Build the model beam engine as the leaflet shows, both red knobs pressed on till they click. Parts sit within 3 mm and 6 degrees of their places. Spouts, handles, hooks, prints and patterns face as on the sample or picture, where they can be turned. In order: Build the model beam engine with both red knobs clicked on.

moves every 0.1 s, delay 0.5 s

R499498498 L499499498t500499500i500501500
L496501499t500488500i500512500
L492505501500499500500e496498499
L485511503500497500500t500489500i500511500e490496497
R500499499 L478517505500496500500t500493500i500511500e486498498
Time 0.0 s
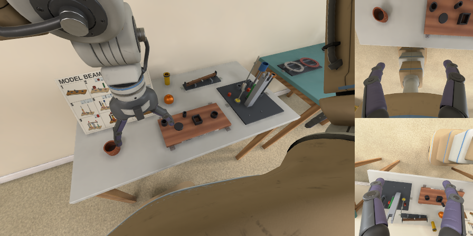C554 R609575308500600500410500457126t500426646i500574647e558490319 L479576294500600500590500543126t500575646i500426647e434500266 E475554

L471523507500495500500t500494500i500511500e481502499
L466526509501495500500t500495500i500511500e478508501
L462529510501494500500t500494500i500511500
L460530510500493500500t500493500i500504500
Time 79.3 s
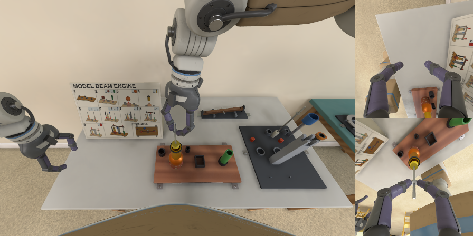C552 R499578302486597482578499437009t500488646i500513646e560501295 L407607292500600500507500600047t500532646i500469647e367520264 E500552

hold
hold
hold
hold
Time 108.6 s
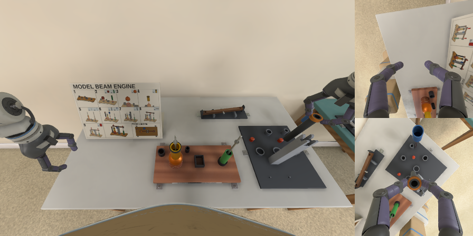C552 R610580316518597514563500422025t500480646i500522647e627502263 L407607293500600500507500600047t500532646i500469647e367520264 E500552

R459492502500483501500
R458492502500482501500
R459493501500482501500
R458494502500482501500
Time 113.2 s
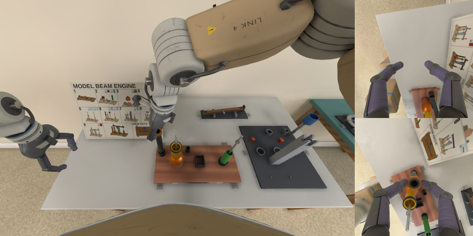C552 R483597311479597509541500591025t500480646i500522647e548506294 L408607292500600500507500600047t500532646i500469647e367520264 E500552

R500504498
R500504498
R501504498
R501504499
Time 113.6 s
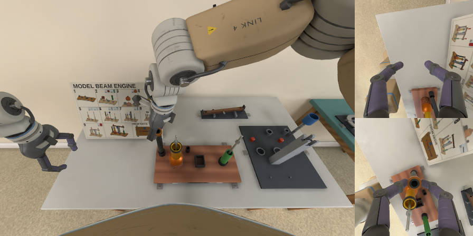C552 R483597311479597509541500591025t500480646i500522647e548506294 L408607292500600500507500600047t500532646i500469647e367520264 E500552

R501504499
R501504499
R501504499e500509504
R502504499e499510504
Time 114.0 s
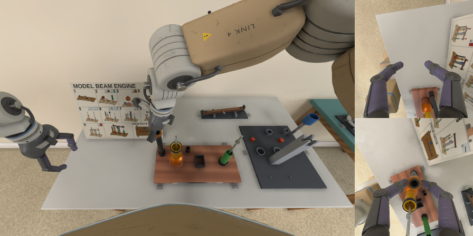C552 R482599311480598510541499591025t500480646i500522647e546507294 L408607292500600500507500600047t500532646i500469647e368520264 E500552

R502505499e499509503
R501504498e498508502
R501504498
R501504499
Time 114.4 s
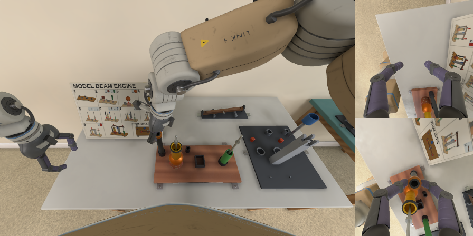C552 R482602311480598510541499591025t500480646i500522647e546509295 L408607292500600500507500600047t500532646i500469647e367520264 E500552

R501504499
R501503499
hold
hold
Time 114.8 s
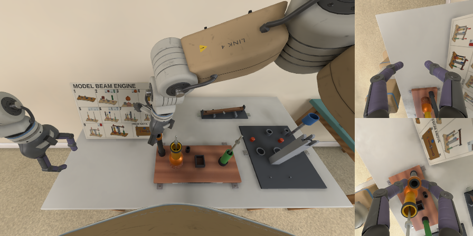C552 R482604311480598510541499591025t500480646i500522647e546513296 L408607292500600500507500600047t500532646i500469647e367520264 E500552

R501499498t500511496i500483494
Rt500505499i500492498
Rt500499500i500501500
Rt500497500i500503500
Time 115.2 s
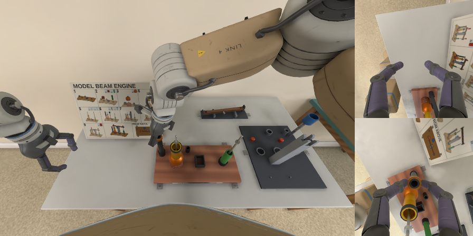C552 R482606311480598510541499591025t500480646i500522646e546514297 L408607292500600500507500600047t500532646i500469647e367520264 E500552

Rt500496500i500504500
Rt500487500i500512500
Rt500489500i500509500
hold
Rt500498500
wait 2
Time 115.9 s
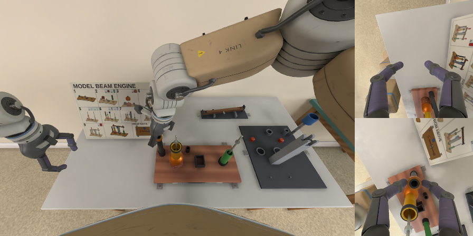C552 R482606311480598510541499591031t500477646i500524647e546514297 L408607292500600500507500600047t500532646i500469647e367520264 E500552

hold
hold
R501495499
R502490499
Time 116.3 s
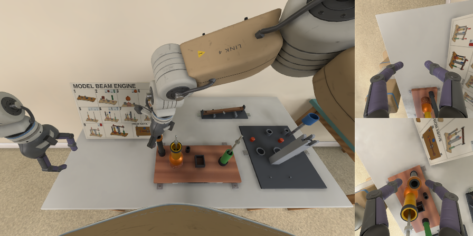C552 R482606311480598510541499591050t500466646i500533647e546514297 L408607292500600500507500600047t500532646i500469647e367520264 E500552

R503484499500501500500
R504479500500504500500
R512476503500507499500
R523475507500510499500
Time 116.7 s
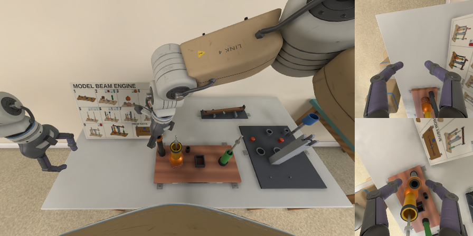C552 R482606311480598510541499591051t500466646i500533647e546514297 L408607292500600500507500600047t500532646i500469647e367520264 E500552

R535479511500512500500
R544483513500514500500
R550487514499516499500
R553490515499517499500
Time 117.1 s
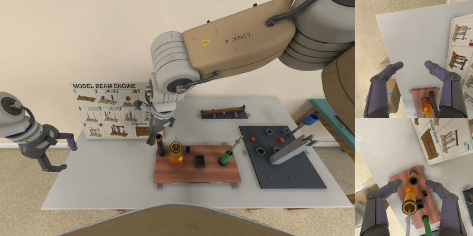C552 R483600312480598510543499590051t500466646i500533647e547510296 L408607292500600500507500600047t500532646i500469647e367520264 E500552

R554493514499516499500
R555494512500516499500
R555495510500516499500
R555496509499517499500
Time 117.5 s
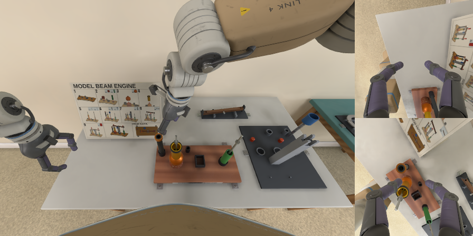C552 R496591316483598513558499581051t500466646i500533647e559505296 L408607292500600500507500600047t500532646i500469647e367520264 E500552

R555496507499517500500
R556497505500517500500e538499487
R556497504500516499500
R556497503499516499500
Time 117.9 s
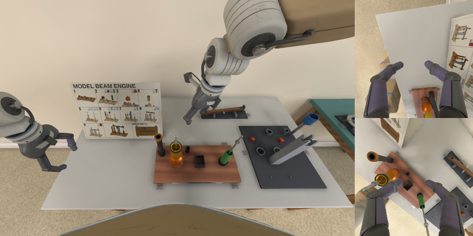C552 R519588323487598516576499564051t500466646i500533647e578503296 L407607292500600500507500600047t500532646i500469647e367520263 E500552

R556498502499517499500
R555498502500516499500
R556499502500516499500
R555499502499516500500
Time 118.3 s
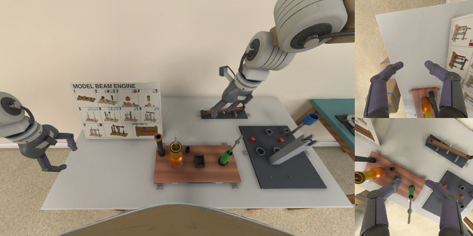C552 R543587327491598518590500543051t500466646i500533647e596503291 L407607292500600500507500600047t500532646i500469647e367520263 E500552

R555499502499517500500
R556499503500517499500e518505483
R555499504500516499500
R555499505500516499500
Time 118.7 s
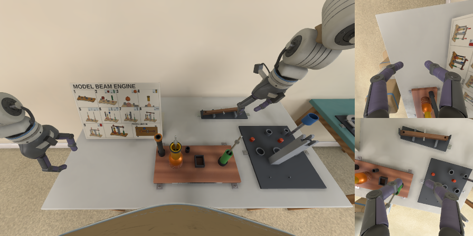C552 R567587328496598519598500520051t500466646i500533647e612505284 L407607292500600500507500600047t500532646i500469647e367520263 E500552

R555500505500517499500
R555501506500517499500
R555503506500515499500
R554504507500512499500
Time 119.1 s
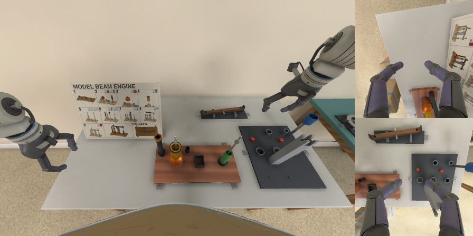C552 R592587330501598518600500495051t500466646i500533647e622508275 L407607292500600500507500600047t500532646i500469647e366520264 E500552

R550507507500507499500
R544510507
R533514505
R523518504
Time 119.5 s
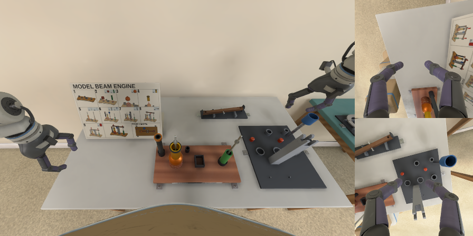C552 R616587333505598517595501470051t500466646i500533647e627512270 L407607292500600500507500600047t500532646i500469647e366520264 E500552

R513517502
R504513500
R500507499
hold
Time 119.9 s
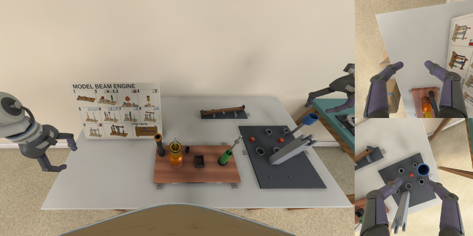C552 R638591336506599515591501459051t500466646i500533647e627515272 L407607292500600500507500600047t500532646i500469647e366520264 E500552

hold
hold
hold
R499498499
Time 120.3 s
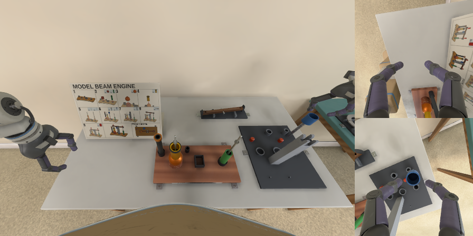C552 R645599337507599515591500459051t500466646i500533647e627519274 L407607292500600500507500600047t500532646i500469647e366520263 E500552

R497498499
hold
hold
hold
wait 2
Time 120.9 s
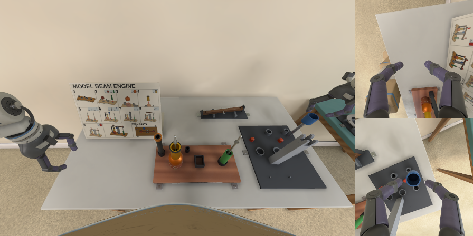C552 R645599337507599516591500460051t500466646i500533647e627520274 L407607292500600500507500600047t500532646i500469647e366520264 E500552

hold
R500502499
R500506499
R500512499
R500516499
R499515498
R499511498
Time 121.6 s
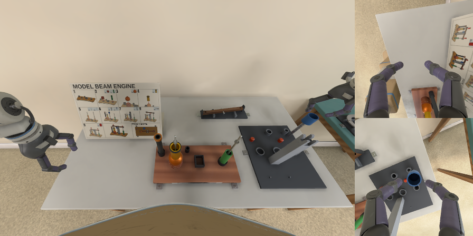C552 R644599337507599516591500460051t500466646i500533647e627519274 L407607292500600500507500600047t500532646i500469647e366520264 E500552

R499507499
R499503499
R499500499
hold
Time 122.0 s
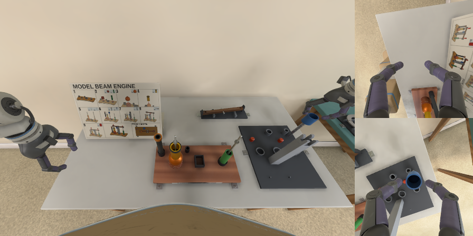C552 R644605337507599515591500460051t500466646i500533647e627522275 L407607292500600500507500600047t500532646i500469647e366520264 E500552

hold
Rt500506500i500495500
hold
Rt500506500i500495500
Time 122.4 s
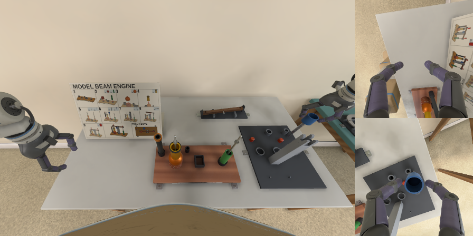C552 R644609337507599516591500460051t500466646i500533647e628524275 L407607292500600500507500600047t500532646i500469647e366520263 E500552

Rt500506500i500495500
Rt500506500i500495500
Rt500506500i500495500
Rt500504498i500494498
Rt500508497i500486496
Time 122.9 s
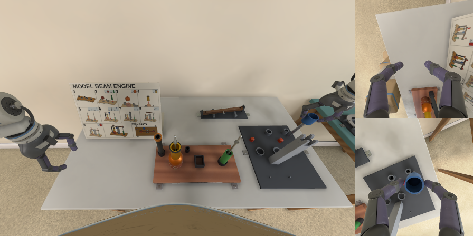C552 R644609337507599516591500460042t500471646i500530647e628524275 L407607292500600500507500600047t500532646i500469647e366520263 E500552

Rt500512495i500479493
Rt500513495
Rt500514495i500479493
hold
Rt500513496
hold
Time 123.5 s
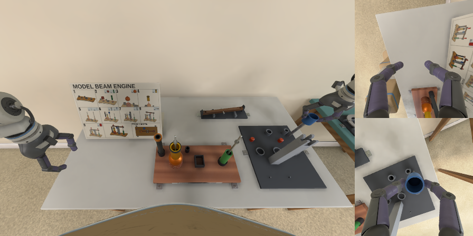C552 R644609337507599516591500460035t500476646i500527647e628524275 L407607292500600500507500600047t500532646i500469647e366520264 E500552

hold
R500493498
R500488498
R499481499
R497475499
R492471498
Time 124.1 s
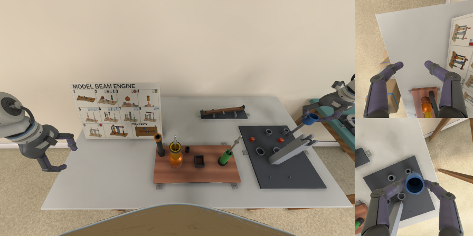C552 R644609337507599516591500460033t500476646i500526646e628524275 L407607292500600500507500600047t500532646i500469647e366520263 E500552

R484470496500499500500
R471474494500498500500
R458478492500497500500
R450483491500497500500
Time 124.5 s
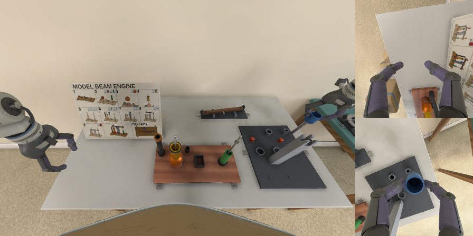C552 R644605337507598516591500460033t500476646i500526646e628522275 L407607292500600500507500600047t500532646i500469647e366520263 E500552

R446488491499497500500e494488502
R445492491499497501500e490486506
R444493490499497501500e487485509
R444495490500497501500e484484511
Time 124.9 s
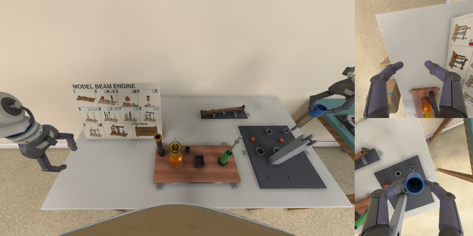C552 R637593336507598516592500461033t500476646i500526646e628517272 L407607292500600500507500600047t500532646i500469647e366520263 E500552

R444496490500497501500
R445497489499497501500
R445497489499497501500
R444496490500497501500e471485518
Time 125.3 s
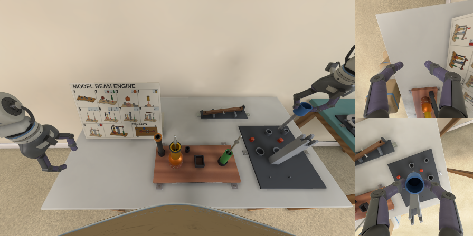C552 R615588333507598517594499465033t500476646i500526646e627512271 L407607292500600500507500600047t500532646i500469647e366520264 E500552

R445496490500497501500e466481517
R446496489499497501500e464485517
R446496488499497501500e463490517
R446496488500497501500
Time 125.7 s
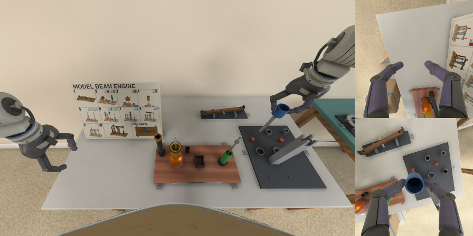C552 R592587329506598517595499469033t500476646i500526646e620506277 L407607292500600500507500600047t500532646i500469647e367520264 E500552

R446497489500497501500
R445498489500497501500
R447499490500497501500
R447501490500497501500
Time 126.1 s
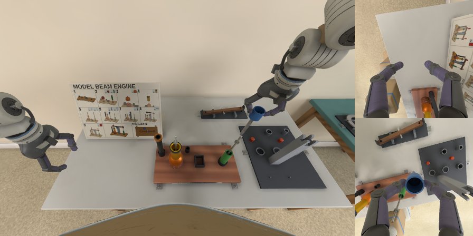C552 R568586325505598517596499474033t500476646i500526646e606499284 L407607292500600500507500600047t500532646i500469647e367520264 E500552

R449504490500497501500
R452508490500497500500e454504504
R461511492500497500500
R472514494
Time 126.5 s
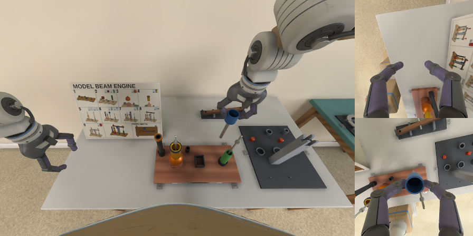C552 R544585320504598517597499478033t500476646i500526646e588496290 L407607292500600500507500600047t500532646i500469647e367520264 E500552

R481517496
R491515497
R498511498
R501505499
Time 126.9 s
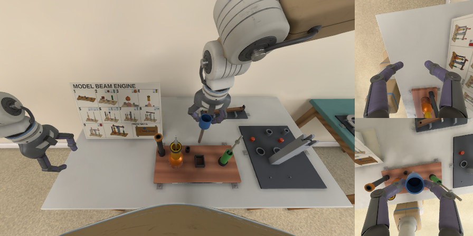C552 R521587316504599517598499482033t500476646i500526646e568497293 L407607292500600500507500600047t500532646i500469647e367520264 E500552

hold
hold
hold
hold
